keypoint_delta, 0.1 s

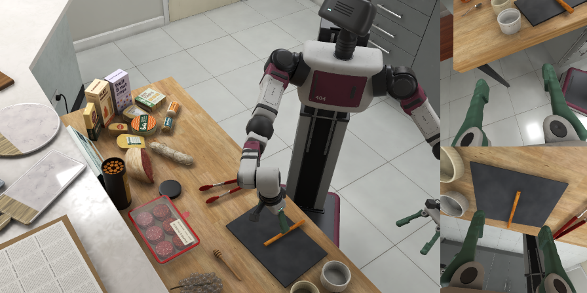R 190 1165 861, 17 98 11, -57 0 82, 100. L 644 1237 839, -70 65 -31, -43 -3 90, 100. Camera 2131, 1 71 71, 100 -2 0

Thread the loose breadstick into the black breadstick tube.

R500518500499500499499501499 L500518500
